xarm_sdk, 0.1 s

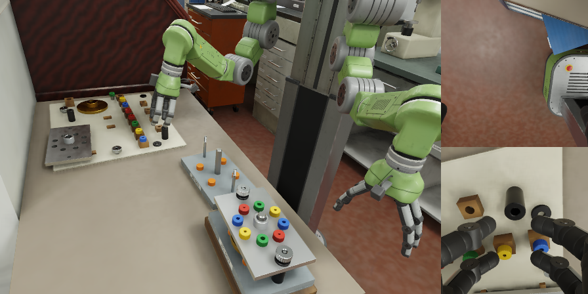R 502 -160 78, 24 -10 -97, 41 91 0, 30, tips 19 -24 146, 18 23 146, -18 23 147, -18 -23 146. L 358 467 73, 0 0 -100, 0 -100 0, 126, tips 18 74 147, 18 -74 147, -18 -74 147, -18 74 147. Base. Camera 914 590 520, -57 -63 -53, -77 64 7
right.set_servo_cartesian([501.7, -160.1, 78.4, 179.8, 15.1, 155.9])
right.set_gripper_position(204)
right.move_thumb(18.8, -23.5, 146.2)
right.move_index(18.4, 22.7, 146.2)
right.move_middle(-18.4, 23.0, 146.6)
right.move_ring(-18.4, -23.2, 146.1)
left.set_servo_cartesian([357.7, 467.2, 72.5, 179.9, 0.1, 0.0])
left.set_gripper_position(850)
left.move_thumb(18.4, 74.0, 146.6)
left.move_index(18.4, -74.1, 146.5)
left.move_middle(-18.4, -74.1, 146.5)
left.move_ring(-18.4, 74.1, 146.5)
base.move(0.0, 0.0, 0.0)

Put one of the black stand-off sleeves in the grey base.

right.set_servo_cartesian([501.6, -159.9, 76.4, 179.9, 15.2, 155.9])
right.set_gripper_position(203)
right.move_thumb(18.9, -23.3, 146.0)
right.move_index(18.4, 22.8, 146.1)
right.move_middle(-18.4, 23.2, 146.1)
right.move_ring(-18.4, -23.3, 146.1)
left.set_servo_cartesian([357.8, 467.0, 72.6, 179.9, 0.1, 0.0])
base.move(0.1, 0.0, 0.0)
